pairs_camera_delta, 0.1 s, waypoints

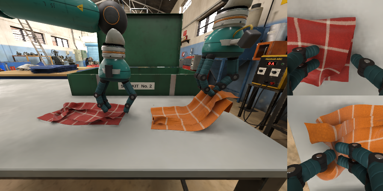R 192 -15 287, 0 94 34, -100 -2 5, 0, tips 0 -7 143, 12 8 144, -12 8 145. L -87 37 329, -5 94 34, 99 10 -12, 47, tips 0 33 146, 12 -31 147, -12 -31 147. Base. Head 0 20. Camera 172, 0 -94 -34

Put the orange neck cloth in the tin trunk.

R: position x=+1 y=+1 z=+0 thumb thumb_x=+0 thumb_y=+6 thumb_z=-3 index index_x=+0 index_y=-5 index_z=-2 middle middle_x=+0 middle_y=-6 middle_z=-2 | L: position x=+0 y=+5 z=+2 rotation rx=+0.1 ry=-0.4 rz=-0.2 grip=+1 thumb thumb_x=+0 thumb_y=-1 thumb_z=+0 index index_x=+0 index_y=+0 index_z=+0 middle middle_x=+0 middle_y=+0 middle_z=+0 | base forward=+1 left=+0 turn_left=+0.0 | head pan=+0.1 tilt=+0.1
